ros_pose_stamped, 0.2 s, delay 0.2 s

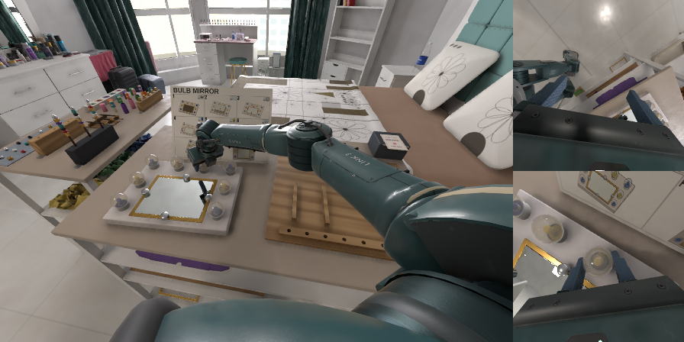R 696 -104 858, 46 13 -88, 20 -98 -4, 47. L 307 322 1086, 1 0 -100, 100 7 1, 110. Base. Head -26 42. Camera 99 -36 1333, 67 -33 -67, -44 -90 0
right_pose: {position: {x: 0.6959, y: -0.1039, z: 0.8577}, orientation: {x: -0.965, y: -0.091, z: -0.242, w: 0.042}}
right_gripper: {position: 0.0470}
left_pose: {position: {x: 0.3072, y: 0.3221, z: 1.0863}, orientation: {x: 0.681, y: 0.732, z: 0.002, w: 0.005}}
left_gripper: {position: 0.1100}
base: {forward: 0.0000, left: 0.0000, turn_left: 0.000}
head: {pan: -0.456, tilt: 0.733}

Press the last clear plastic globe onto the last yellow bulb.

right_pose: {position: {x: 0.6961, y: -0.1044, z: 0.8580}, orientation: {x: -0.970, y: -0.093, z: -0.222, w: 0.035}}
right_gripper: {position: 0.0640}
left_pose: {position: {x: 0.3113, y: 0.3218, z: 1.0856}, orientation: {x: 0.681, y: 0.732, z: 0.001, w: 0.004}}
base: {forward: 0.0001, left: 0.0001, turn_left: 0.000}
